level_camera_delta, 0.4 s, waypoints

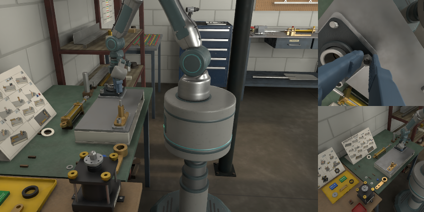R -214 506 1328, 1 100 -2, 45 -2 -89, 18. Base. Camera 1441, 0 41 91, 100 0 0

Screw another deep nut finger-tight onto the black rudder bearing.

R492503501501609500483 B500500500
